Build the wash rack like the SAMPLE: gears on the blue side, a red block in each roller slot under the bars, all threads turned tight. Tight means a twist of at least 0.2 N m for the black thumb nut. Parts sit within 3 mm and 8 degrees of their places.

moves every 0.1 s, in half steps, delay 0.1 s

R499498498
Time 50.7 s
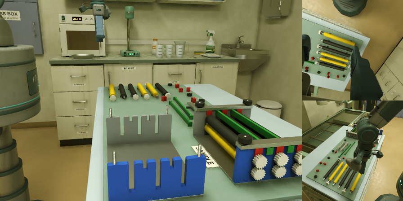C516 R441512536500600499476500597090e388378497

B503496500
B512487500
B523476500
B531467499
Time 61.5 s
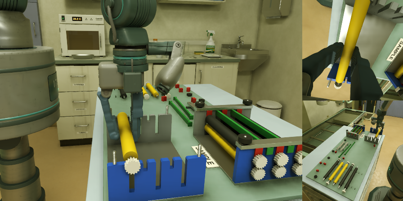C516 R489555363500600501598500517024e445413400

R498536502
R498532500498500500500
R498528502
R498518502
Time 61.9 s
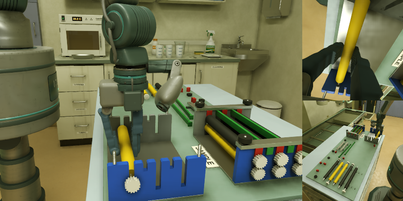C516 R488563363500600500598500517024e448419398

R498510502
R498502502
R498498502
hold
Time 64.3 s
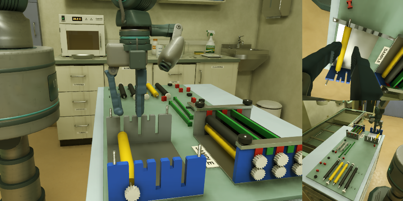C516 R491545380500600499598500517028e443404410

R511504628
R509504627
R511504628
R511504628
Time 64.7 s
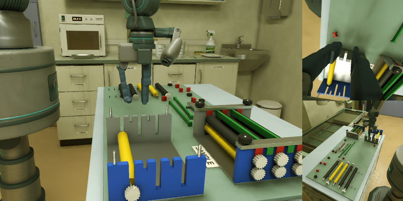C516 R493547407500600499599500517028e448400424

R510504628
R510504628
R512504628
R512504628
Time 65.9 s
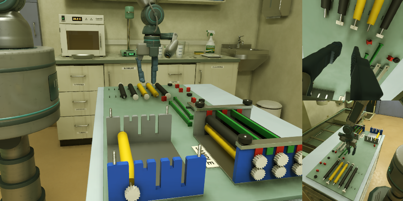C516 R502550487500600499598500518028e454403473

R512504628
R511506626
R512510622
R511522608
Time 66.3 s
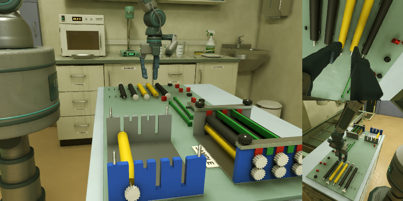C516 R504552514500600499598501518028e454409489

R507532585
R505534548
R503528519
R500514502
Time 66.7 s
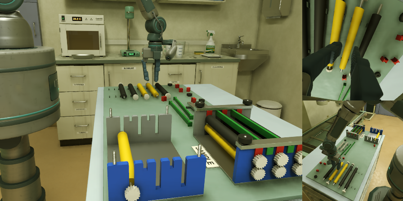C516 R506559530499600499598501518028e455419500

hold
hold
hold
R500498498
hold
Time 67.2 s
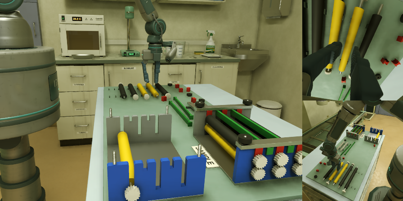C516 R506560530500600500598500518028e456419500

hold
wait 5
R499496496
hold
hold
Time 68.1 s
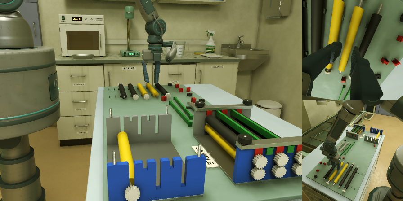C516 R506560530500600500598500518028e456419500

R498498498
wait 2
R498502498
R499510496
R499522496
R498530498
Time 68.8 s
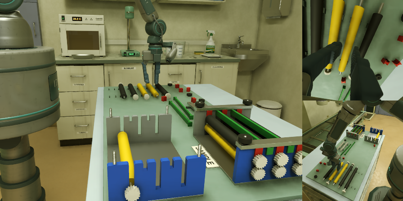C516 R506561530500600500598500518028e456420500

R498534498
R498534498
R498526498
R498514498
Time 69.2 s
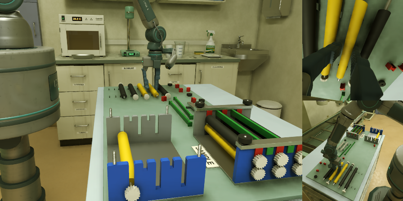C516 R506569530500600500598500518028e459426502

R498504498
R498500498
hold
R498498498500502500472
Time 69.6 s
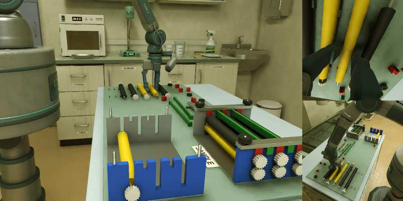C516 R506571530500600500598500518028e459427502

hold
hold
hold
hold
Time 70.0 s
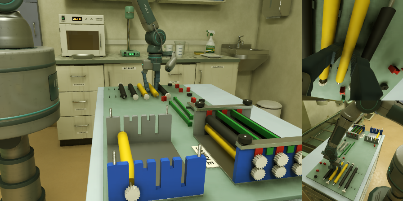C516 R506571529500600500598500517024e459427502

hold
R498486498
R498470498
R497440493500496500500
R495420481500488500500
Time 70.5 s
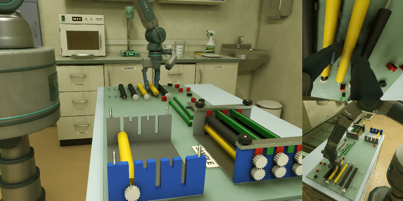C516 R506565529500600500598500518025e457422501

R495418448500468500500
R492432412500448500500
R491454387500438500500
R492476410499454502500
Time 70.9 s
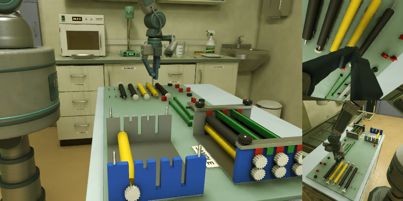C516 R505552516501600500590499544000e454411493

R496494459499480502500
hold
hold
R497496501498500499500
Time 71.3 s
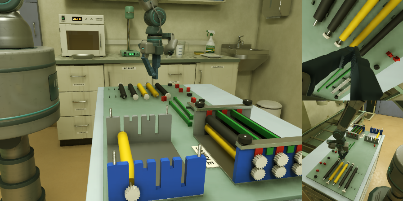C516 R504550508500600500582500557000e454407486

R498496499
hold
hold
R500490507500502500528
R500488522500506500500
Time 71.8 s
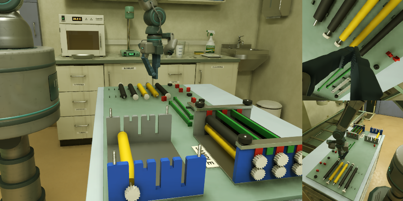C516 R504550508500600500582500557000e453407487

R502500550500524500500
R505520573500542500500
R506536582502550501500
R505542575502548501500
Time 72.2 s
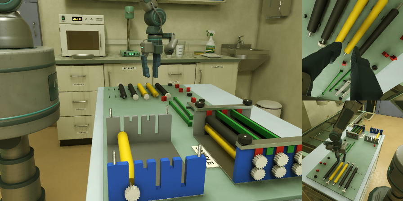C516 R505551518500600499590500543028e453410492

R501536549503534499500
R498526522501518498500
R499512504
hold
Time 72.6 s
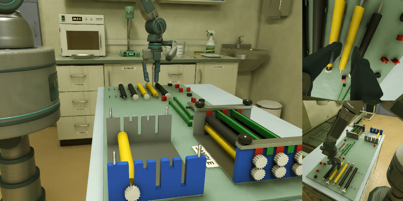C516 R506560530500600499598500517028e456419500

hold
R498498498
hold
R498502498
R498508498502500500500
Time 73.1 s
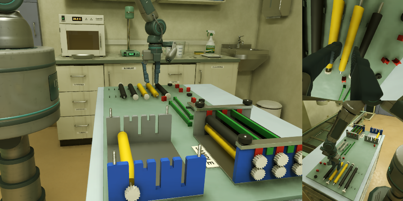C516 R506560530500600500598500518028e456420500

R498522498
R498532498
R498536498
R498532498
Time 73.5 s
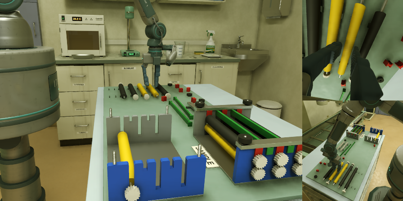C516 R506565530500600500598500518028e457423501

R498524498
R498514498
R498506498
hold
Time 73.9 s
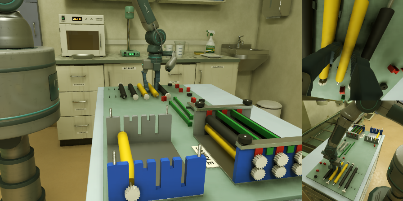C516 R506571530500600500598500518028e459427502

R498498498500500500472
hold
hold
hold
